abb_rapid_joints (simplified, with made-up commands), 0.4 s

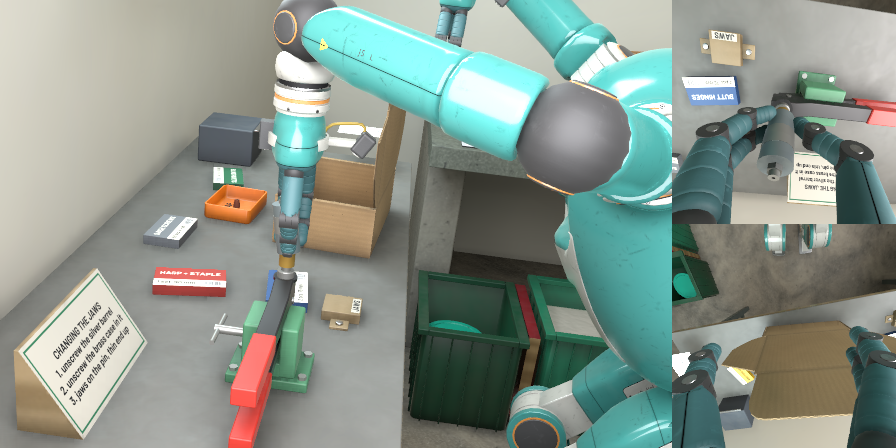R joints 153 63 -75 113 129 -99 -2, 364 -76 280, 0 0 -100, 0 100 0, 126, tips 0 -75 146, 12 74 147, -12 74 147. L joints 100 102 -55 104 105 -97 -48, 472 410 141, 0 0 -100, -20 98 0, 16, tips 0 16 145, 12 -16 146, -12 -18 147. Torso joints 319. Base. Camera 261 1222 480, 18 -92 -35, -97 -23 10
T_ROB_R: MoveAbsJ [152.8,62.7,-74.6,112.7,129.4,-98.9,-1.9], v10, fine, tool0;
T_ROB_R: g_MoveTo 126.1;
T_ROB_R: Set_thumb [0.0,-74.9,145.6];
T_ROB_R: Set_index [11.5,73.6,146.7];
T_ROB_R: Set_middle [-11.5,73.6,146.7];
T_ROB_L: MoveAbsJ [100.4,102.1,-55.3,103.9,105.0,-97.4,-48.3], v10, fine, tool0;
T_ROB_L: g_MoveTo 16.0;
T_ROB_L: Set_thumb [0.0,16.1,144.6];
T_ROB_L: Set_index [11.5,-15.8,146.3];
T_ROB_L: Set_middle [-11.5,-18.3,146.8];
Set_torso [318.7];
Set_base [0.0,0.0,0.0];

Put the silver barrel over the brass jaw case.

T_ROB_L: MoveAbsJ [97.6,101.2,-51.9,103.2,104.4,-98.2,-98.9], v40, fine, tool0;
T_ROB_L: g_MoveTo 1.5;
T_ROB_L: Set_thumb [0.0,-2.4,137.2];
T_ROB_L: Set_index [11.5,-0.3,139.7];
T_ROB_L: Set_middle [-11.5,-1.5,140.7];
Set_base [0.1,0.0,0.0];
